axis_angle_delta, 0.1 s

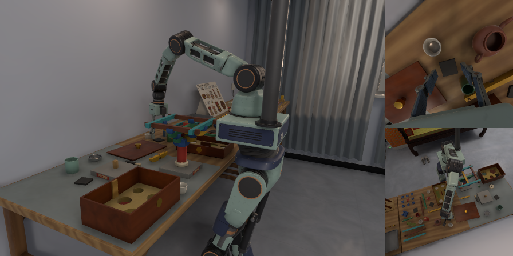R 592 -196 839, 0 0 -100, -32 -95 0, 72. Base. Camera -245 1054 1273, 43 -87 -25, -89 -45 3

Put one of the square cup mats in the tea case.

position: 0.0 0.0 -1.3; rotation: -0.53 -0.83 -0.17 0.2
base: 0.0 0.0 0.0
